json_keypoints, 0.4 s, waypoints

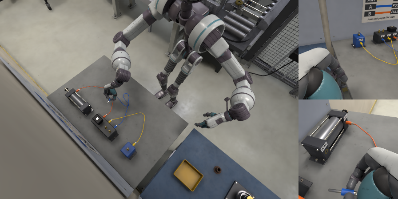R 748 39 929, 38 47 -80, 34 -87 -35, 0, tips 25 42 133, 27 70 136, 9 56 78. L 332 575 1036, 8 -50 -86, -99 -15 0, 50, tips 21 -10 153, 22 -106 154, 8 -55 93. Base. Camera 882 644 2110, -29 -33 -90, -81 59 5
{"right": {"points": [702.6, -17.4, 1025.4, 744.3, 47.6, 933.0, 751.2, 29.9, 925.9], "thumb": [24.6, 42.3, 133.3], "index": [27.1, 69.8, 135.7], "middle": [8.7, 56.0, 78.4]}, "left": {"points": [322.9, 634.9, 1139.3, 298.0, 570.0, 1035.4, 366.8, 580.5, 1035.7], "thumb": [21.4, -10.0, 153.1], "index": [21.6, -105.6, 154.3], "middle": [8.4, -54.5, 93.4]}, "base": [0.0, 0.0, 0.000]}

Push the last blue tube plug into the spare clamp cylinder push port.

{"right": {"points": [740.6, -85.4, 998.3, 794.9, -26.1, 908.7, 797.4, -44.1, 900.5], "thumb": [25.5, 46.4, 131.3], "index": [27.3, 65.6, 133.3], "middle": [8.8, 56.0, 78.3]}, "left": {"points": [323.1, 634.7, 1138.6, 298.6, 569.8, 1034.8, 366.9, 580.5, 1035.0], "thumb": [21.2, -9.9, 153.1], "index": [20.9, -105.4, 154.5], "middle": [8.7, -54.6, 93.1]}, "base": [-0.2, 0.0, 0.000]}
